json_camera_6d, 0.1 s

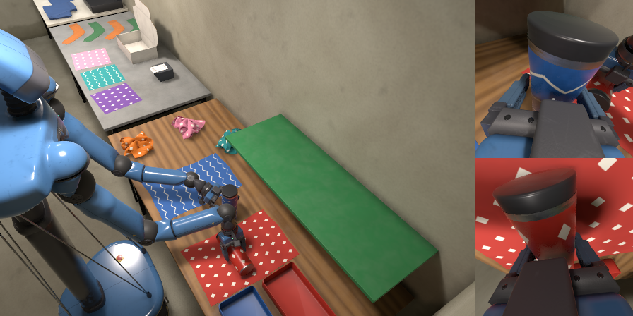R -11 409 1439, 15 85 50, 85 -37 37, 75. L -26 219 1533, 85 53 -6, -44 64 -63, 94. Base. Camera 1348, 2 -70 -72
{"right": {"position": [-0.011, 0.409, 1.439], "rotation": [-0.503, -0.373, 0.780, 0.852, -0.368, 0.374], "gripper": 0.075}, "left": {"position": [-0.026, 0.219, 1.533], "rotation": [0.296, -0.560, -0.774, -0.443, 0.637, -0.631], "gripper": 0.094}, "base": [0.000, 0.000, 0.000]}

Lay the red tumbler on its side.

{"right": {"position": [-0.011, 0.415, 1.445], "rotation": [-0.505, -0.373, 0.778, 0.851, -0.363, 0.379], "gripper": 0.070}, "left": {"position": [-0.024, 0.220, 1.534], "rotation": [0.299, -0.560, -0.773, -0.443, 0.636, -0.632], "gripper": 0.094}, "base": [0.000, 0.000, 0.000]}
